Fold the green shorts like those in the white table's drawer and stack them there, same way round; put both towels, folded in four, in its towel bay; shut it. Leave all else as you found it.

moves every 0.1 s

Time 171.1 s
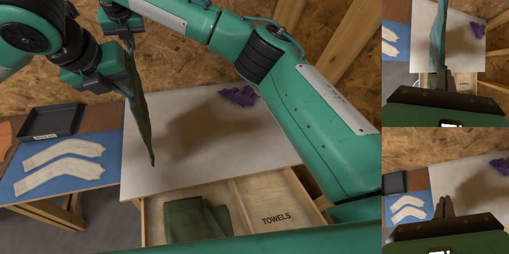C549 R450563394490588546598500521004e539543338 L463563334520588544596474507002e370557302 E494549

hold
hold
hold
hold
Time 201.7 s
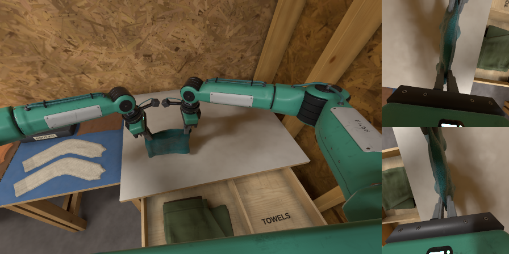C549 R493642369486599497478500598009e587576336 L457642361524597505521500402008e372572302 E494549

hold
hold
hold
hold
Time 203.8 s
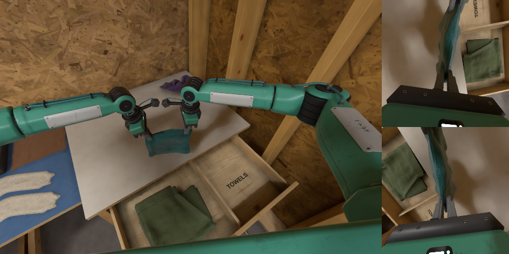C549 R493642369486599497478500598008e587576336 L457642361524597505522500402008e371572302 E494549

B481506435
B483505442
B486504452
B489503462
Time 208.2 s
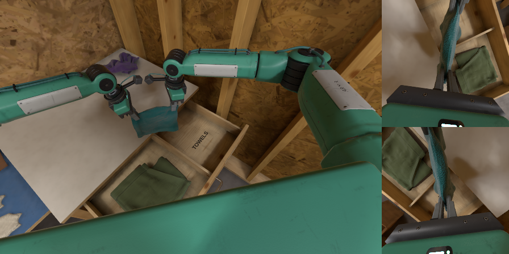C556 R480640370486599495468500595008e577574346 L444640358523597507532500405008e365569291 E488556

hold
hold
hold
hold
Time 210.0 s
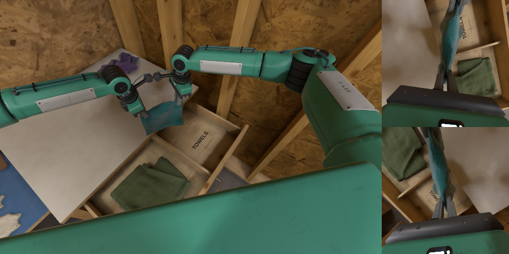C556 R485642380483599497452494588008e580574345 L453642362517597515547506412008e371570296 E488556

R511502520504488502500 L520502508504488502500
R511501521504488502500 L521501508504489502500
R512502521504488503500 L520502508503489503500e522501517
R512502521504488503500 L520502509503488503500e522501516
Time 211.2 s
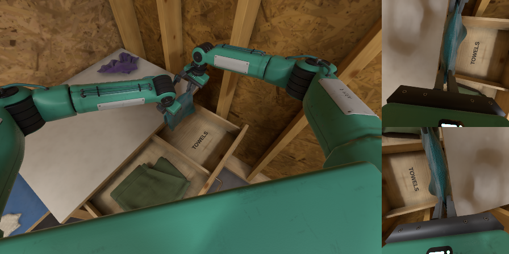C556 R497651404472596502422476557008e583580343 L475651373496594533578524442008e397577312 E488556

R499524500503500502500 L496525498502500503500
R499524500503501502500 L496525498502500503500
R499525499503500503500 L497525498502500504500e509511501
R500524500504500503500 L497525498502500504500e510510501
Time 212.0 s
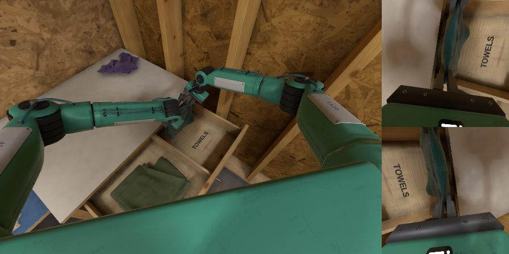C556 R496674404464593509425465556008e582592339 L474673374487591539576535445008e404587312 E488556

R499523500503500503500 L497524499502500504500
R498519501503500503500 L496520499502501503500
R496513502 L494514500502500502500
R495510502502501502500 L493512501501500502500
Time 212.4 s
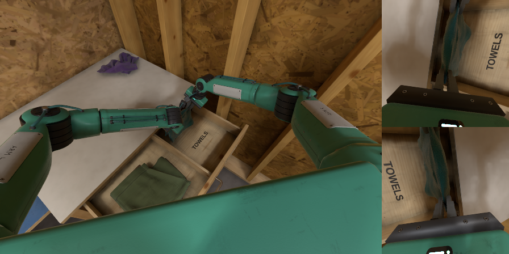C556 R495682405460591511426461554008e579598337 L473681375484589542574539446008e407593311 E488556

R495510503502501502500 L492511501501500503500
R496511503502500502500 L493511501501500503500e505503500
R497510502502500502500 L494512500501500502500
R501507499 L499509497
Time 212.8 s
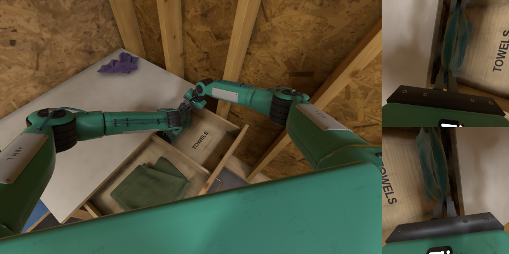C556 R493687406458590513427458554008e576601336 L471686376482588544573542447008e410594311 E488556

R505506495e500501499 L503507494
R507505494 L505506492
R507504494 L505506492
R508505493 L505507492
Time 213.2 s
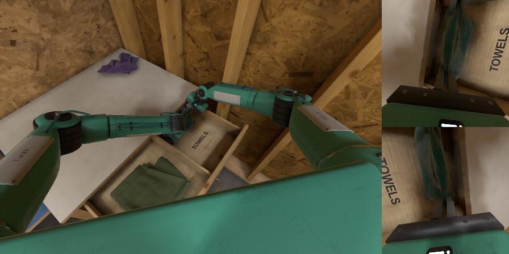C556 R496690404458590513427458554008e578602335 L474690374482588544573542447008e412597310 E488556

R508505494 L505507492
R507505494 L505506492
R507505494 L505506492
R509506493500501499500 L506507492499500500500
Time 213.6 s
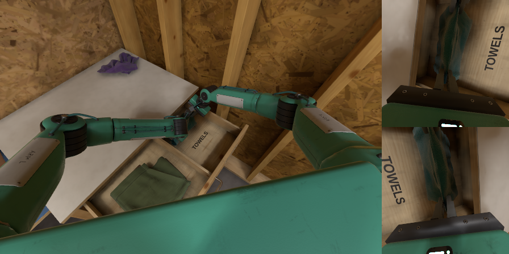C556 R499693402458590513427458554008e581603334 L477693371482588544573542446008e414599310 E488556

R510508492499501497500 L507509491498500498500
R510508492498500497500 L508510490497501497500
R509508492498500497500 L508510490497501497500
R510508492498501496500 L508509490497500497500
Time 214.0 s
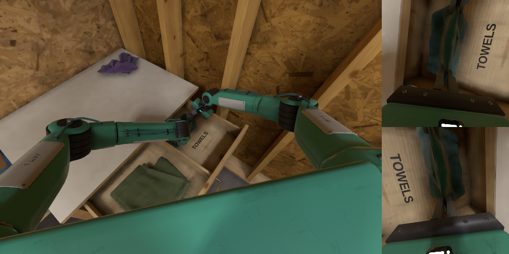C556 R504697399462592511425463555008e583604333 L482697368486590541575536445008e416603309 E488556

R510508492498501496500 L508509490497500497500
R510508492497500496500 L508509490497500497500
R510508492497500496500 L507509491497500497500e505505499
R509508493497500496500 L506510492497500496500e504504499
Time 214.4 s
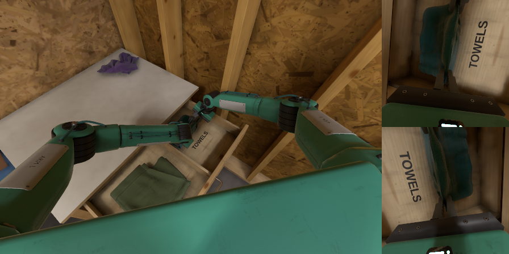C556 R508701396467594507423469556008e583605332 L486701365490592537577531444008e418605308 E488556

R509509493497500495500 L506510492497500496500
R507509494497501495500 L505510492496501495500
R506509494497501495500 L505510492496501495500
R507509494497500494500 L505509492496500495500
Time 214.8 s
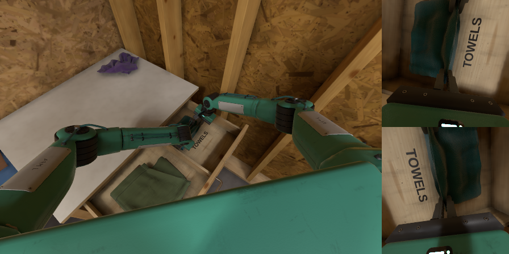C556 R511706394473596502422476558008e581606332 L489706363497594533578523442008e419608306 E488556

R508509494497500494500 L505509492496500495500
R508509494496501494500 L505510493496500495500
R507508494496501495500 L505510493496500496500
R505505496498500496500 L502505494497500497500
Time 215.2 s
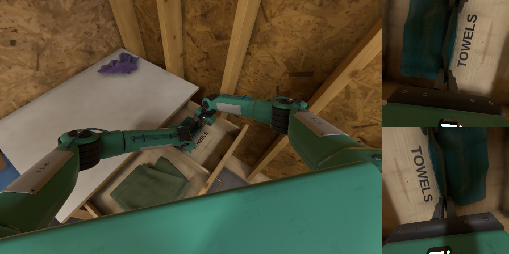C556 R513709392479598498420484558008e578607332 L492709361502596529580516442008e421611305 E488556

L500502496
hold
hold
R504498496501501501500 L501496495500501502500
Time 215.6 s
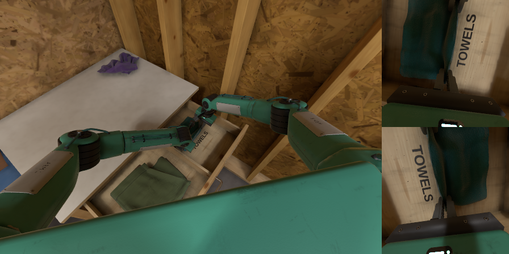C556 R513709392479598498420484558008e578607333 L492709361503596529580515442008e420611305 E488556

R507493494502501503500 L503491494502501504500
R508490494503500504500e520493499 L504489493503500505500
R507487494503500504500e520492499 L504488493503500505500
R506486495504501504500 L503487493503500505500
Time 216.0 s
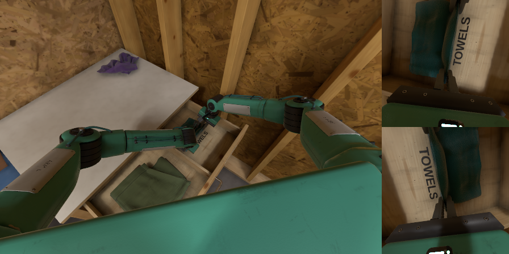C556 R516705389473596502421477557008e587604331 L494705359496594533578523443008e422609306 E488556

R505487495504501504500 L503487493503500505500
R505487495503501505500 L503488494503500505500
R506488495503500505500 L504489493502500505500
R509492493502500502500 L507493491
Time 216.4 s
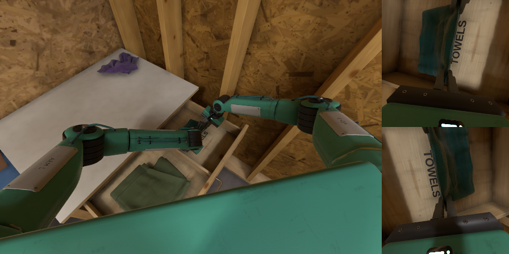C556 R519700387467594506423469556008e596602329 L497700357490592537577530444008e424608307 E488556

R512496490 L510497489500501500500e508499502
R513497489500501499500 L511499487
R514498489 L512499487499500499500
R514499489499500499500 L512500487
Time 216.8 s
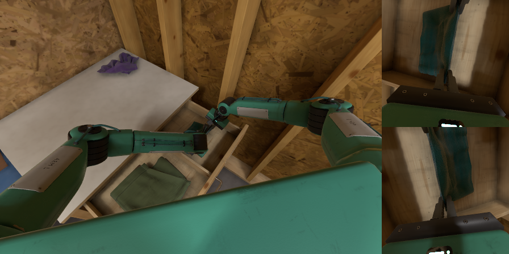C556 R525700383468595506423470557008e603601327 L503700353492593537577529444008e427608308 E488556

R514498489499500499500 L511500488499500500500
R514498489 L511499488498501500500
R513498489500501498500 L512499487498501499500
R513498489499501498500 L512499487
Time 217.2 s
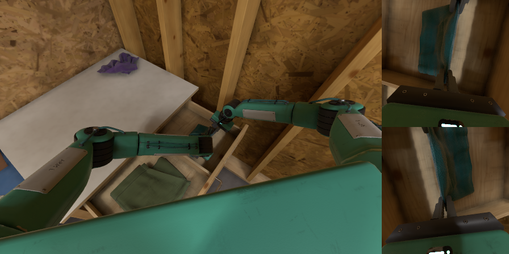C556 R531700379470595505422473557008e608600324 L509700348493593535578527443008e430610307 E488556

R513499489499500498500 L511500488499500499500
R513501490497500496500 L511502488497500496500
R513503490495501493500 L511503488495500494500
R512503490495501492500 L510504489494500492500
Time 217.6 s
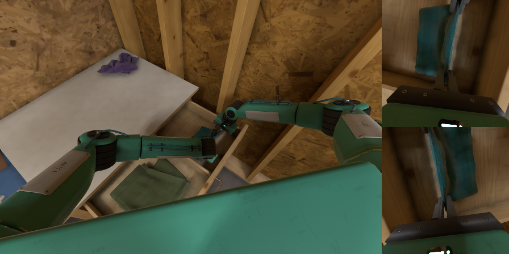C556 R537701375476597500421481558008e610599323 L514701344499595531579519442008e432612305 E488556

R512503491495500491500 L510504489493501492500e497504497
R513503491494500491500e491497508 L510504489493501492500e497504497
R512503491494501492500 L510504489494500492500e497505496
R507501494496501494500 L505503492496500495500
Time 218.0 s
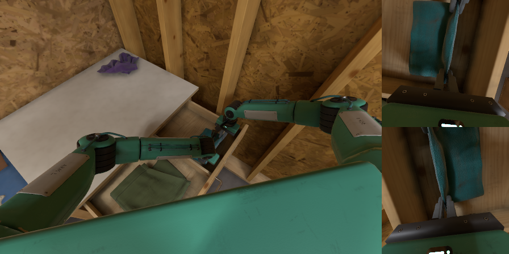C556 R542703371487599492420495559008e609597325 L519703340510597523581505441008e431614304 E488556

L500500496
hold
hold
R503500497500500498500 L501502495498500498500
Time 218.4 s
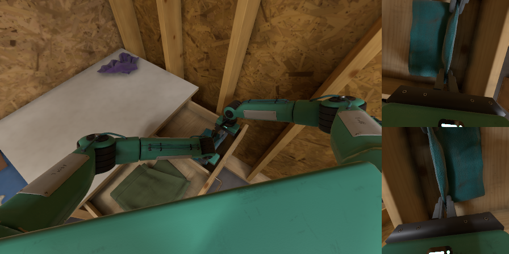C556 R542703371489599491419496559008e608597326 L520703340511597522581504441008e431614304 E488556

R507502495499500497500 L504503493497500497500
R508502494498501496500 L505504492497501497500
R508502494497501496500 L506504492497501497500
R508503494498500496500 L506503492497500496500
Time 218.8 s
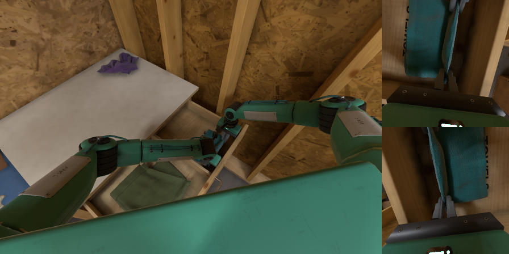C556 R545705368493599488419502559008e608598326 L523705338516597518581498441008e432616302 E488556

R507503494498500496500 L505503492498500496500
R504501496 L502502494
R502499498
R501498499
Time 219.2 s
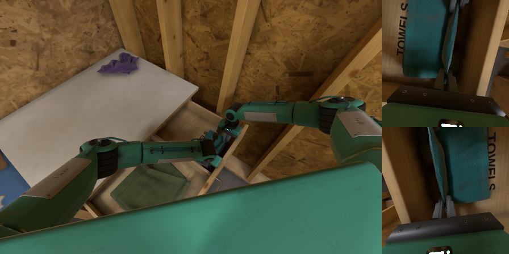C556 R547706367495599486419504559008e608598325 L525706337518597518581496441008e432617301 E488556

hold
R500498500500501499526 L498500498498501500525
R500498499 L499499497
R500497498
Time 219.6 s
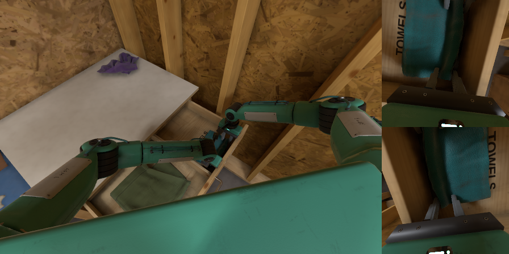C556 R547706367495599486420505559034e608598325 L525706336518597516580495440033e433617301 E488556

R500497497 L500498498
R501497497 L501497498
L501497497
R501497498 L501498497
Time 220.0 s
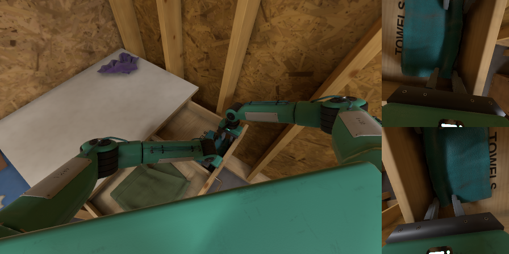C556 R548705366496599486420505560034e609597325 L525705336518597516580495440033e433617302 E488556

L500498498
hold
hold
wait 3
R498499499 L498499499
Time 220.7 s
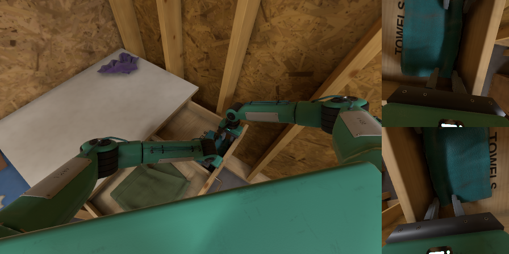C556 R548705366496599486420505560034e609597325 L525705335518597516580495440033e433617302 E488556

hold
hold
R500499500
hold
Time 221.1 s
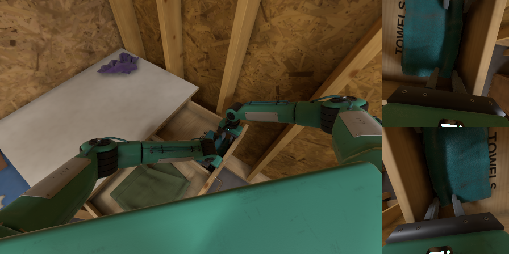C556 R548705367496599486420505560034e609597325 L525705335518597516580495440033e432617302 E488556

R500498499 L500498499
R501494497 L501495498
R502491497 L502491497
R502490497 L502490497
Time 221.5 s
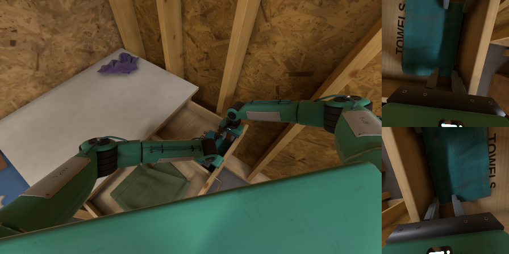C556 R549703366496599486420505560034e611596325 L526702335518597516580495440033e432617302 E488556

R501490497 L501491498
R501490497 L501491498
R502491497 L502491497
R502491497 L502491497
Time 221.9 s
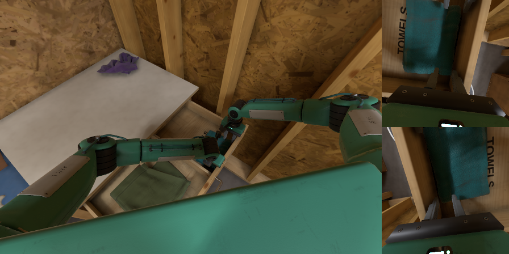C556 R550699365496599486420505560034e613594324 L527699334518597516580495440033e432616303 E488556

R501488498 L501488498e500493505
R499482500500500501500 L499481499501500500500
R497477501501500501500 L498476500501500501500
R497475501501500501500 L497475501501500502500
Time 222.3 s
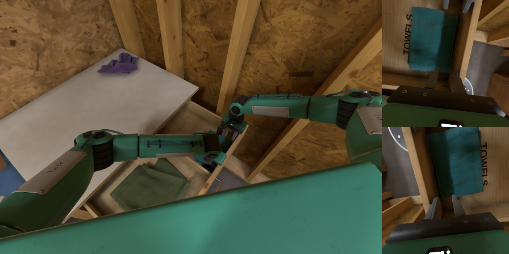C556 R549691365495599487420504560034e616591324 L527691334517597517580497440033e430612305 E488556

R497475500501500502500e507487501 L496476501
R497475501 L496476501501500501500
R496475501501500501500 L497476501501500501500
R497475501501500501500 L497475501501500502500e498486508
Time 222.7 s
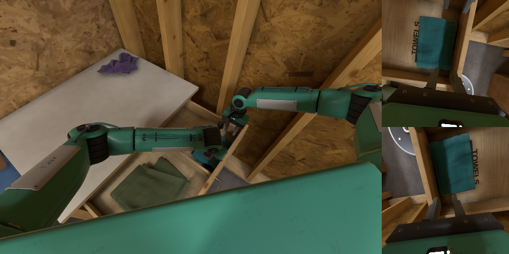C556 R548680366492599488420501560034e620585323 L525680335515597518580499440033e428608308 E488556

R494478502501502501500 L491477500501499501500e494486508
R484483505500506502500 L478482500501496500500
R476488507500510501500 L466487500501494500500
R473489508500511501500 L462488499500494500500
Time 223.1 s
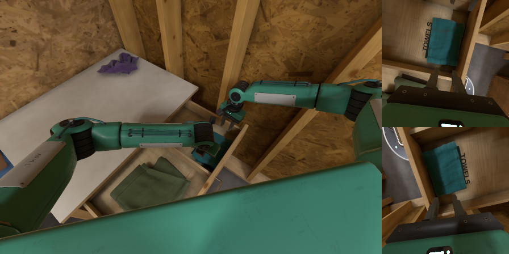C556 R540673369489599490427499568034e618583325 L515673336513597521584500446033e419603309 E488556

R474488508500511501500 L462488499500494500500
R476489508500511501500 L463487499500494500500
R476489508500511501500 L464487498500493500500e468490494
R474488508500511501500 L463488498500493501500e469489494
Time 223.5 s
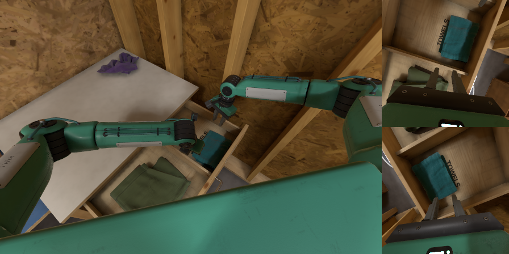C556 R530669373486599491439498579034e613584329 L499667335511597522589500454033e404600307 E488556

R474488508500512501500 L462488499500494501500e469490491
R475489508500512501500 L463488499500494500500e469491489
R475489508500511501500 L463487499500493500500e469490488
R475489508500511501500 L463488499500493500500e469489487
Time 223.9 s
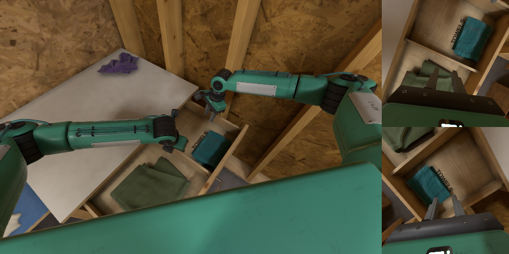C556 R519664377483598493454498589034e606584333 L482662335509597523593500464033e390596302 E488556

R475488509500511502500 L463488499500494500500
R475489509500511502500e481498510 L463488498500494500500
R475489508500511501500 L464487498500494500500
R475489507500511501500 L464487499500494500500
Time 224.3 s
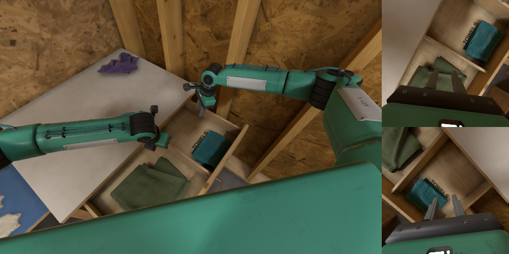C556 R508659381480598496470498596034e599583337 L466656335507597524596500472033e377591294 E488556

R476488508500511501500 L463488499500493501500
R476488509500511501500 L463488499501493501500
R475489509500511501500 L463487499501494500500e475485479
R476489508500511501500 L463488499500494500500e476484479
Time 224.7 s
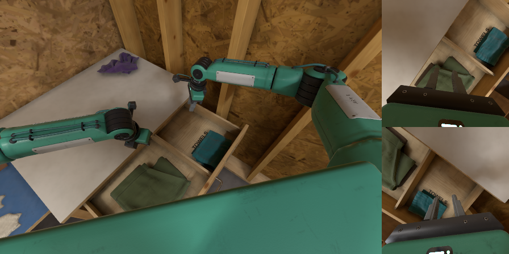C556 R497655385478598499487498599034e590583340 L450651335504597525598500482033e365585285 E488556

R476489508500511501500 L464488498500493500500e478486478
R476489508500511501500 L464487499500493500500
R477488509500511502500 L465488499500494500500
R477488509500512502500 L464488499500494501500
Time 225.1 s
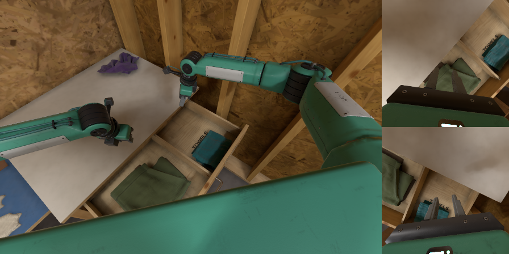C556 R487650390476597502505499600034e582583343 L434646334502597526600500492033e355579274 E488556

R476489508500512501500 L464487498500494501500
R476489508500511501500 L464487499500493500500
R476489508501511501500 L463487499500493500500
R477489509501511501500e475494505 L464488499500494500500e487485477
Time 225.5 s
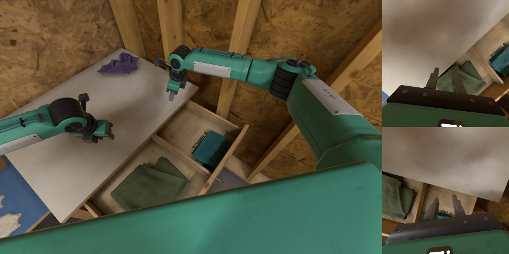C556 R476646394476597506522499598034e572582345 L417641334499597525600500502033e348574262 E488556

R481490508500509501500 L471489499500495500500
R491494503500505501500 L485493499
R499498499 L497498499500499501500
hold
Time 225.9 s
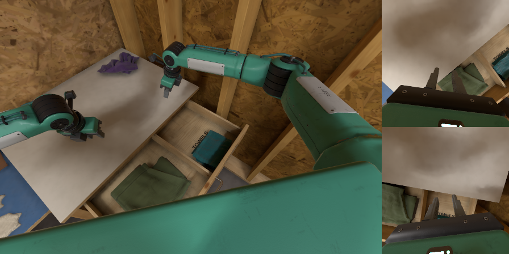C556 R472643395475597508529500596034e567580346 L411638334498597525600500506033e346570257 E488556

hold
R501499499
hold
R502499499 L502499499
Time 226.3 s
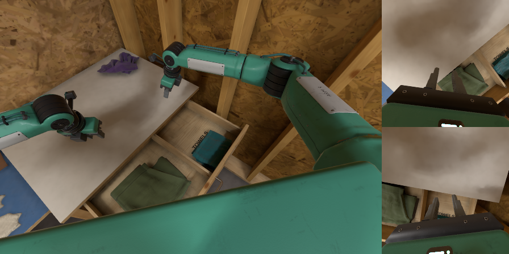C556 R472644395475597508528500596034e567580346 L411638334498597525600500506033e346570257 E488556

hold
hold
hold
hold
B501500502
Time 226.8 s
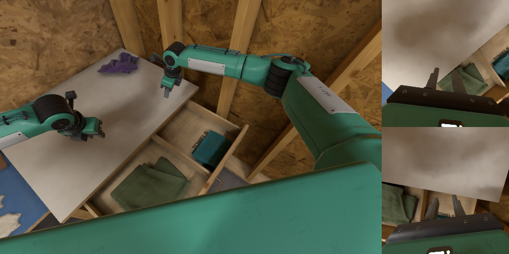C556 R472644395475597508528500596034e567580346 L411638334498597525600500506033e346570257 E488556

B504498510
B510495522
L501500500 B516492535
B521489546
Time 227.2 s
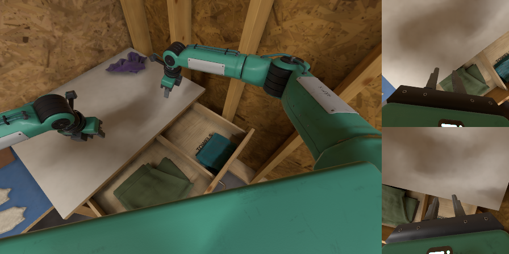C556 R472643396475597508528500596034e567580347 L411638335498597526600500506033e345570258 E488556

B526487556
B530486564
B532486570
B533485574
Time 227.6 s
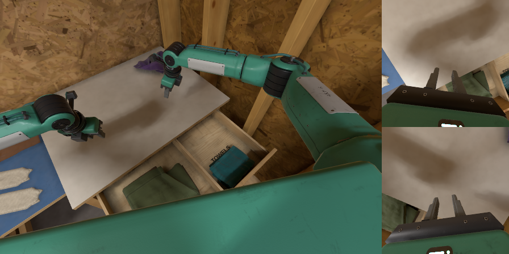C556 R472644396475597508528500596034e567580346 L411638334498597525600500506033e345570257 E488556

B533485573
B532485571
B531486568
B529487563
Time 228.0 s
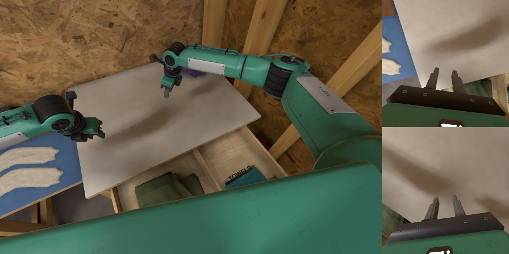C556 R472644395475597508528500596034e567580346 L411638334498597525600500506033e345570257 E488556

B524489553
B519491543
B514493531
B508496519
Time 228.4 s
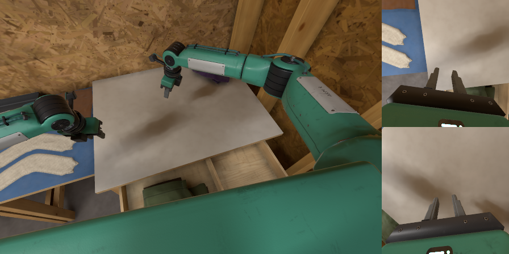C556 R472644395475597508528500596034e568580345 L412639334498597525600500506033e346570256 E488556

hold
hold
hold
hold
